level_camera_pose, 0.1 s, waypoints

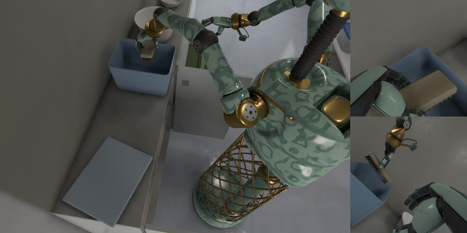R 168 608 849, -51 85 12, -83 -53 20, 40, tips 13 13 104, 18 66 105, 3 66 105. L -78 626 766, 23 94 25, 97 -22 -6, 44, tips 12 -10 104, 18 -67 105, 3 -66 105. Camera 1198, 4 83 56, 100 -5 0
R542652462449585512417447520040t500500500i500500500m500500500 L481657442523594525597478494044t500500500i500500500m500500500

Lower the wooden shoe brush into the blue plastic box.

R542652462449585512417448520040 L483660445526594524596477486029t503470492i499520496m501512496
